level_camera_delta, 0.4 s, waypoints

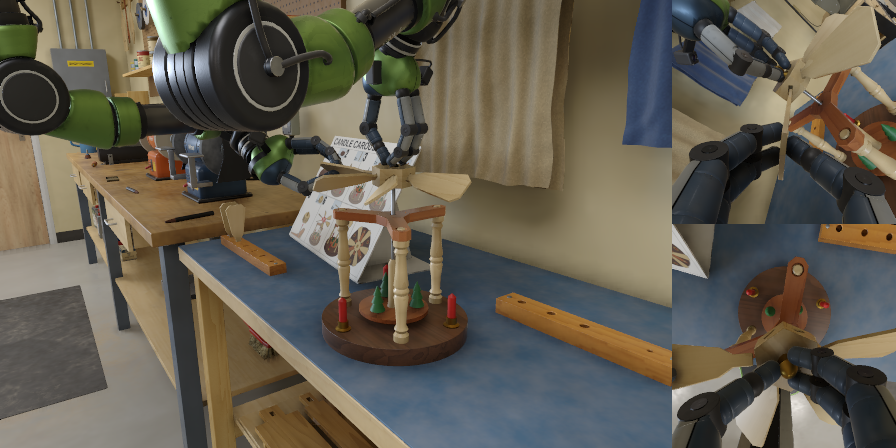R 79 82 731, 0 100 0, 71 -1 -70, 4, tips 0 -11 144, 12 12 146, -12 10 146. L -9 112 817, 90 13 -42, -32 85 -43, 0, tips 0 8 144, 12 -7 146, -12 -7 146. Base. Camera 361, -1 24 97, 100 3 0

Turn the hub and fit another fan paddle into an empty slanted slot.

R500499500500500500496t500511495i500490496m500491496 L507498493500500501501t500487493i500511495m500511495 B500500500
